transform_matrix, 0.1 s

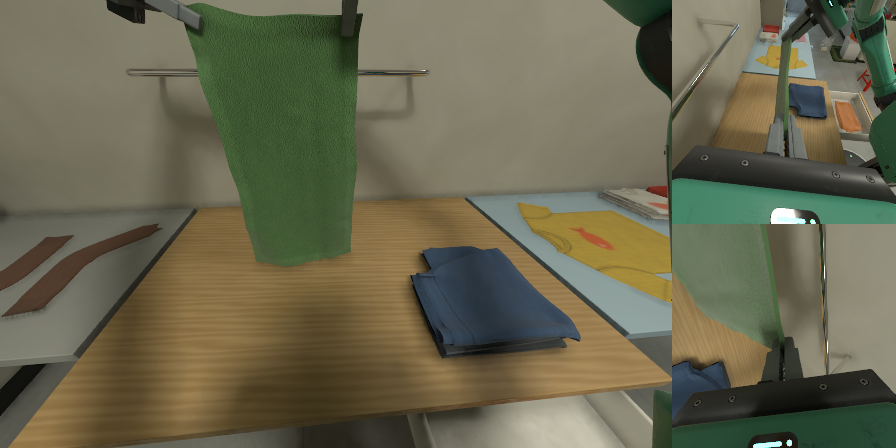R 655 -80 1332, 67 0 -75, 75 0 67, 3. L 656 172 1334, -1 -90 -44, -100 4 -7, 3. Base. Head -6 34. Camera 144 -8 1269, 82 -8 -57, -10 -99 0
right matrix: 0.000 0.746 0.666 0.655 1.000 0.000 -0.001 -0.080 -0.001 0.666 -0.746 1.332; gripper: 0.003
left matrix: -0.087 -0.996 -0.008 0.656 -0.436 0.045 -0.899 0.172 0.896 -0.074 -0.439 1.334; gripper: 0.003
base: 0.000 0.000 0.000
head: -0.101 0.602

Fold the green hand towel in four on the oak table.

right matrix: 0.002 0.743 0.669 0.655 1.000 -0.001 -0.002 -0.080 -0.001 0.669 -0.743 1.334; gripper: 0.004
left matrix: -0.083 -0.997 -0.006 0.657 -0.437 0.042 -0.898 0.172 0.896 -0.072 -0.439 1.337; gripper: 0.004
head: -0.100 0.603
